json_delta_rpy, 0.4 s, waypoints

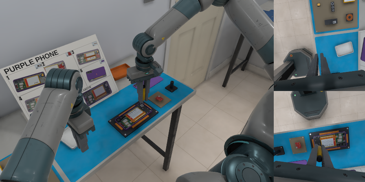R 528 56 932, 0 0 -100, 32 95 0, 14. L 477 391 976, 0 0 -100, 100 0 0, 9. Base. Camera 83 537 1545, 53 -53 -66, -70 -71 0

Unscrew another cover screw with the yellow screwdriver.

{"right": {"position": {"x": -0.4, "y": -0.1, "z": -0.6}, "rotation": {"roll": -0.1, "pitch": 0.1, "yaw": -60.4}, "grip": 0.00}, "left": {"position": {"x": -0.3, "y": 0.0, "z": -0.1}}, "base": {"forward": 0.0, "left": -0.1, "turn_left": 0.0}}
